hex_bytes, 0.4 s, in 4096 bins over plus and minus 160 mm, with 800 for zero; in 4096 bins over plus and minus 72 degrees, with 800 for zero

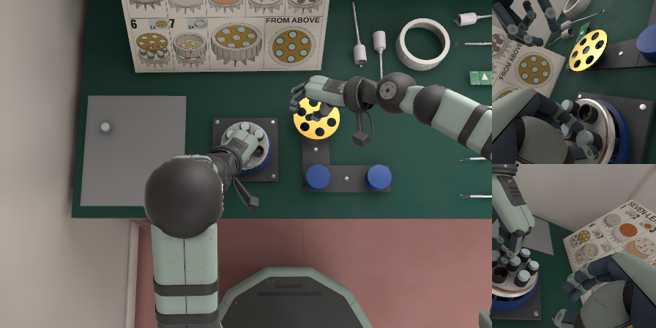R 118 975 333, -33 93 -16, -81 -19 55, 17, tips 12 25 104, 20 55 105, 5 55 105, -9 34 55. L 4 1037 256, 0 100 0, -50 0 -87, 9, tips 13 -24 105, 13 -55 105, 6 -37 57, -8 -35 50. Base. Camera 1106, 1 97 23, 100 -1 0

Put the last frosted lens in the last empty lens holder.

800800800800800800C868008008008008008008008008008008008007FF8007847FE8017F2D167FF8267FF8007CF802801800823800807829800800800
